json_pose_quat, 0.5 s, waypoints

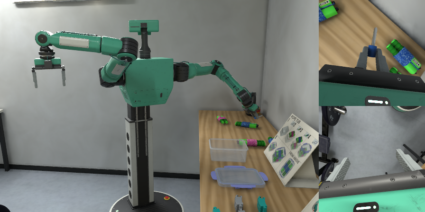R 347 -582 514, 0 0 -100, 0 100 0, 110. L 262 764 169, -1 61 -79, 100 3 0, 19. Base. Camera 1683 -588 692, -90 38 -23, 39 92 -2
{"right": {"position": [0.347, -0.582, 0.514], "rotation": [0.001, 0.001, -1.000, 0.001], "gripper": 0.110}, "left": {"position": [0.262, 0.764, 0.169], "rotation": [0.229, -0.660, -0.679, -0.225], "gripper": 0.019}, "base": [0.000, 0.000, 0.000]}

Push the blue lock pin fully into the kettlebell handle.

{"right": {"position": [0.347, -0.583, 0.514], "rotation": [0.001, 0.001, -1.000, 0.002]}, "left": {"position": [0.163, 0.863, 0.152], "rotation": [0.169, -0.822, -0.442, -0.318], "gripper": 0.008}}
